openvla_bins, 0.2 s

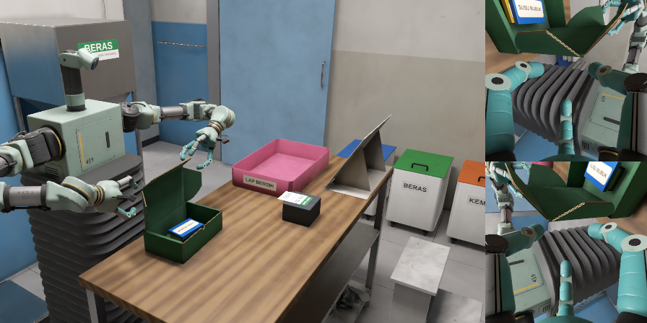R -348 110 1271, 30 12 95, -52 85 6, 64, tips 0 -40 147, 35 20 147, -34 20 146. L -191 -10 1570, -48 71 -51, 11 -53 -84, 64, tips 0 40 147, 35 -20 147, -35 -20 146. Base. Camera 1664, 1 -93 -38

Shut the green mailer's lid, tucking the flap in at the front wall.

121 128 130 140 138 105 115 128 128 128 128 128 128 128 128 128 121 127 133 100 131 121 116 128 128 128 128 128 128 128 128 128 128 128 128
